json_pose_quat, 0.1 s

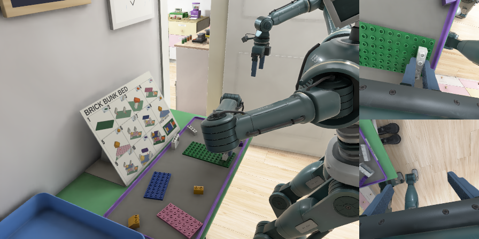R 380 -276 229, 0 0 -100, 0 -100 0, 110. L 343 159 44, -1 -1 -100, -100 -5 1, 14. Base. Camera 54 998 675, 45 -75 -49, -86 -51 -1
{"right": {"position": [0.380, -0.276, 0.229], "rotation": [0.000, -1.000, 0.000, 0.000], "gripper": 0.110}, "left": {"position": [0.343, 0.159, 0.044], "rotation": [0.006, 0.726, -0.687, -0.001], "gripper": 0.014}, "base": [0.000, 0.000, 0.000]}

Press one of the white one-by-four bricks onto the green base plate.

{"left": {"position": [0.344, 0.159, 0.039], "gripper": 0.008}}
